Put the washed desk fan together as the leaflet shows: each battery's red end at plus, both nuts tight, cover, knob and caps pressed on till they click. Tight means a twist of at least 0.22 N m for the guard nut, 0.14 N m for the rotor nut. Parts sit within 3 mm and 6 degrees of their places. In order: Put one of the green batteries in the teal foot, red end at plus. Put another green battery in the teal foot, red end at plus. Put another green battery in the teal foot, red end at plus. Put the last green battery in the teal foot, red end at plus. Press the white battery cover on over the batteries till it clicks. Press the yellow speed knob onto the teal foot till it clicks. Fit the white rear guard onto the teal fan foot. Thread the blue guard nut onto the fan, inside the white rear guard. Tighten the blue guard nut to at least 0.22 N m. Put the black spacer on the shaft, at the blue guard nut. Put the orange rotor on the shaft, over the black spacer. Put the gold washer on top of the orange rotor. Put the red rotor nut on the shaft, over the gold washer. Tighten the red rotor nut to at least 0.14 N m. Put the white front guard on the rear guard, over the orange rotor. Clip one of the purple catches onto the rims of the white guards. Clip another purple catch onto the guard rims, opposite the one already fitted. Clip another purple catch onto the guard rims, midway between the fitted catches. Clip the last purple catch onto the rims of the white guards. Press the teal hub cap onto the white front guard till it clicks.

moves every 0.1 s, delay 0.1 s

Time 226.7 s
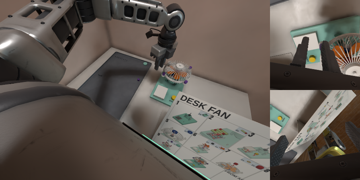C557 R594511258500600500538500408110e608481191 L528582342500600499580500560025e457516339 E532557

L463547517500490500500e472517498
L466546516500491500500
L470542514500492500500
L478532510500494500500
L488519506501497500500
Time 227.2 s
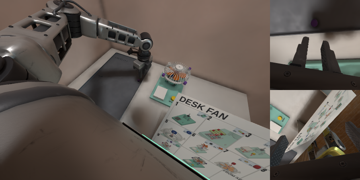C557 R594513258500600500538500408110e608482191 L507610352500600499568501574025e441529338 E532557

L495508503
L498502501
L500500500
hold
L500501500
L500505500500499500500
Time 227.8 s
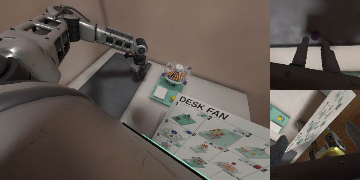C557 R594513258500600500538500408110e608481191 L505613353500600500567500575025e440530338 E532557

L500511499
L500516499
L501517500
L500514500
L500510500
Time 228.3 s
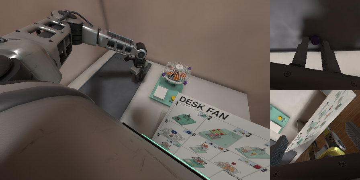C557 R594513258500600500538500408110e608481191 L505619353500600500566500575025e442533338 E532557

hold
hold
hold
L500500500500500500475
hold
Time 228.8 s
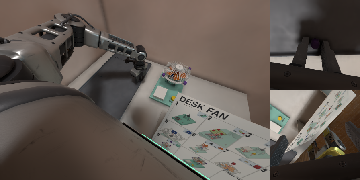C557 R594513258500600500538500408110e608481191 L505622353500600500566500575025e442534338 E532557

hold
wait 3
L502494501500501500500
L506486502500502500500
L516476504500505500500e512487504
L527469507500509500500
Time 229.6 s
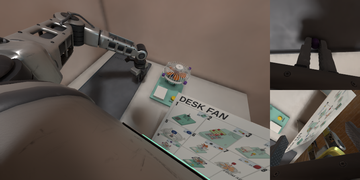C557 R594513258500600500538500408110e608481191 L506619353500600500567500574015e443533338 E532557

L538464511500513501500
L547463512500515500500
L550464513500516500500
L550464514500516500500
L550463514500516500500
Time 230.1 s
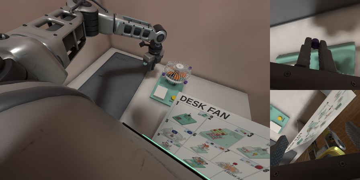C557 R594512258500600500538500408110e608481191 L527599359500600500583500556015e460526339 E532557

L549464513500516500500
L544470512501515500500
L536478510501512500500
L522490507501507500500
L510500504501503499500
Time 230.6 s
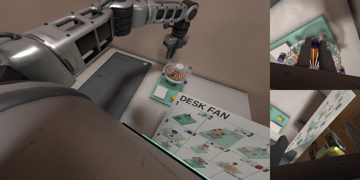C557 R594512258500600500538500408110e608481191 L551582365499600499595501531015e489522331 E532557

L503505502
L501504501500501500500
hold
L500501500
hold
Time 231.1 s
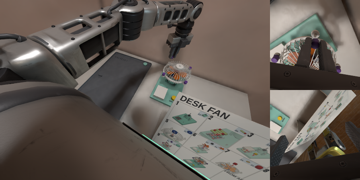C557 R594512258500600500538500408110e608481191 L554583366500600500596500528015e493523328 E532557

hold
hold
hold
L500504500
L500508500
L500513500
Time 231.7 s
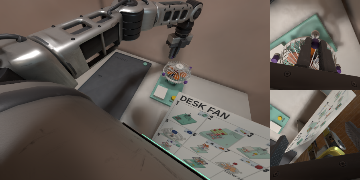C557 R594512258500600500538500408110e608481191 L554584366500600500596500528015e493524328 E532557

L501515500
L501512500
L500507500
hold
hold
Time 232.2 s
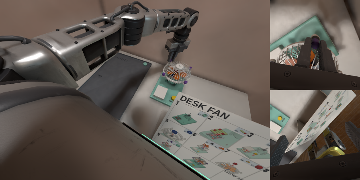C557 R594512258500600500538500408110e608481191 L554590366500600500596500528015e494527327 E532557

hold
L500505500
L500509500
L500510500
L500510500
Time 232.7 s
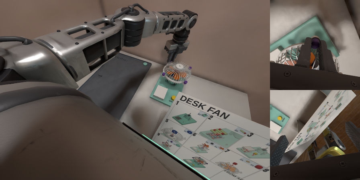C557 R594512258500600500538500408110e608481192 L554591366500600500596500528015e495528327 E532557

L500511500
hold
L500507500
L500503500e499498500
L500501500e498496500
L500499500
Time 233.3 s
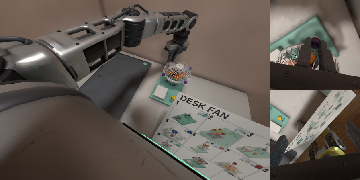C557 R594512258500600500538500408110e608481191 L554592366500600500596500528015e495528327 E532557

L500498500
hold
hold
L500498500500499500510
hold
L500498500500500500500
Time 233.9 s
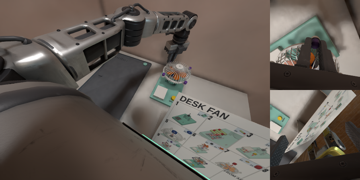C557 R594513258500600500538500408110e608481191 L554592366500600500596500529025e494527327 E532557

hold
L500500500
L500495500
L498488501501501500500
L491482507503505500500
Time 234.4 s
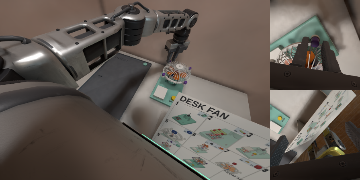C557 R594513258500600500538500408110e608481191 L554589366500600500596500528025e493526328 E532557

L482480515505510501519
L469486525509518502500
L458495533512525501500e450487521
L455507535513526500500
L459519533512525499500
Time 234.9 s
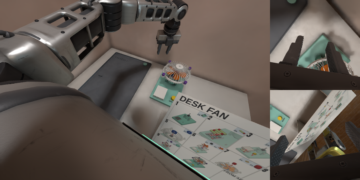C557 R594513258500600500538500408110e608481191 L539583378501599516600499498044e478520335 E532557

L466534528511522499500
L471545524509518498500
L475548521508515498500e476522501
L478545518507513497500e484520501
L485534512505509498500
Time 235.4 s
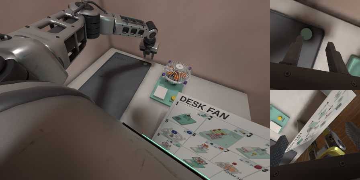C557 R594513258500600500538500408110e608481191 L521606393514594532592500460044e456530339 E532557

L491521507503506499500
L497509503
hold
hold
L500500500
hold
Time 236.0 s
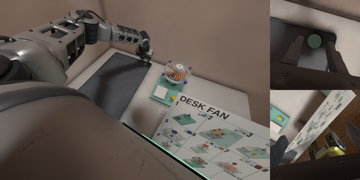C557 R594512258500600500538500408110e608481191 L519612394516593534590500456044e455533339 E532557

L501505501
L502511502
L503516503
L502517502
L501515501
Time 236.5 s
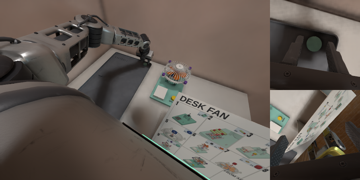C557 R594512258500600500538500408110e608481191 L520617395516593534590500456044e457535338 E532557

L500510501500500499500
L500505500
hold
hold
L500500500500500500460
L500500500500500500460
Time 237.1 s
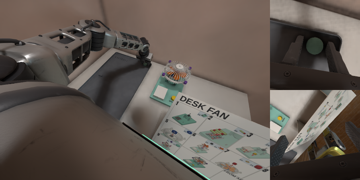C557 R594512258500600500538500408110e608481191 L520621395517593534590500456044e459539338 E532557

L500500500500500500461
hold
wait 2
L501493499
L503484497
L506471493
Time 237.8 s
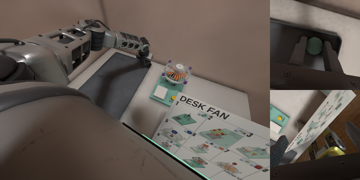C557 R594512258500600500538500408110e608481191 L520620395517593534590500456031e459538338 E532557

L511460487e492475504
L516451481e495470504
L519447477e496470502
Re500500501 L519446476499501501500e500471501
L520447476e503472499
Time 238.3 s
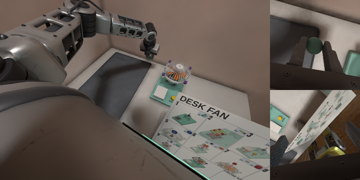C557 R594512258500600500538500408110e608481191 L527598387517592534590500456031e455525340 E532557

L523450473e507475498
L525456470500501500500e513478498
L530470465e519484497
L535484459e527490496
L538494454500501500500e532493494
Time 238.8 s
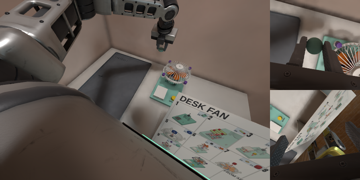C557 R594512258500600500538500408110e608481191 L540573372517593533589500454031e460513339 E532557

L539498453e534495492
L535502458e533498491
L529505466499501499500
L517508479
L508508490
